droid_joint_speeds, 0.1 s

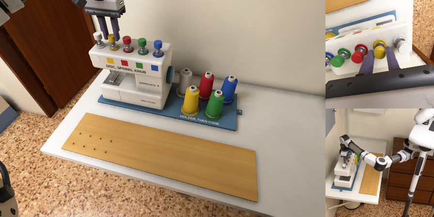R joints -72 95 78 85 -94 -102 148, 734 275 280, 0 0 -100, -30 95 0, 28. Torso joints 662. Base. Camera 342 -194 588, 54 37 -76, 55 -83 -1

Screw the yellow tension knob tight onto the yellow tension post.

[0.00, 0.00, 0.00, 0.00, 0.00, 0.00, 0.00, 0.67, 0.000, 0.000, 0.000, 0.00]
